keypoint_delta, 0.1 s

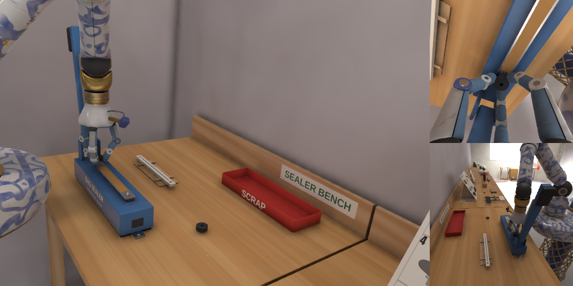R -277 398 939, 0 100 0, -85 0 -52, 22, tips 0 -19 146, 16 9 147, -17 9 146. Base. Camera 490, 3 33 94, 100 -9 0

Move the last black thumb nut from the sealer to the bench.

R500499500483500498517500502t500508497i489492494m510496495 B500500500
